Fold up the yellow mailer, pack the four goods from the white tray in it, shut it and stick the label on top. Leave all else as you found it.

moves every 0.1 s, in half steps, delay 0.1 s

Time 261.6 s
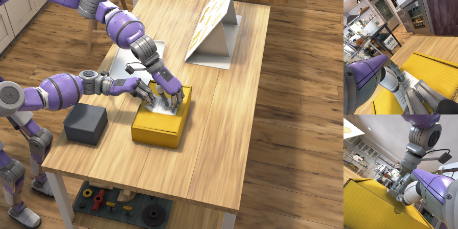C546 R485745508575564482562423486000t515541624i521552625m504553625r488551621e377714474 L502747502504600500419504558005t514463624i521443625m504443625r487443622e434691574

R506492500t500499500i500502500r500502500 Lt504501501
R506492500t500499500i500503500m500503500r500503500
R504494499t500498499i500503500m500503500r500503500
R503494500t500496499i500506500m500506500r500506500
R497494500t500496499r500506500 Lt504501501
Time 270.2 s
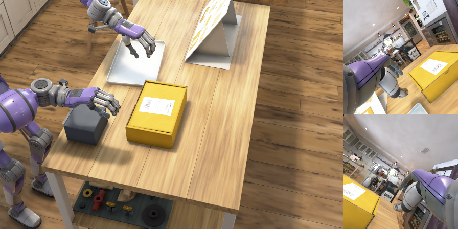C546 R456727475575564482562423485041t515519625i521575625m504575625r488575622e351708434 L477727547538591482419542540042t515482624i521425625m504424625r487425622e410680634

hold
hold
hold
hold
hold
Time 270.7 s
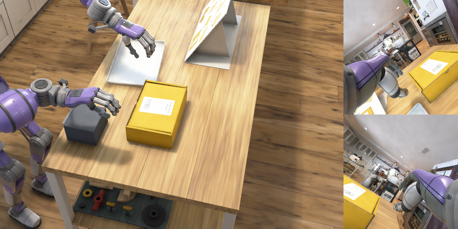C546 R456727475575564482562423485041t515519625i521575625m504575625r488575622e351708434 L477727547538591482419542540042t515482624i521425625m504424625r487425622e410680634

done
